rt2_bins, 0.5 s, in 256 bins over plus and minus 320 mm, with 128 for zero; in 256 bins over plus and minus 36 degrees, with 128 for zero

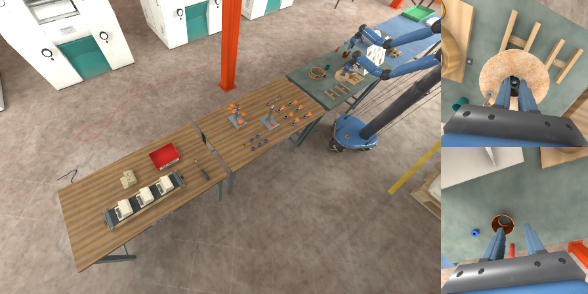R 558 -502 148, 0 0 -100, 55 84 0, 41. L 572 46 153, 0 1 -100, 31 95 0, 20. Base. Camera 1032 2100 1446, 21 -45 -87, -90 -44 1

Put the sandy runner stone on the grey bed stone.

0 128 128 128 128 128 128 144 125 83 140 128 128 71 182 128 128 128
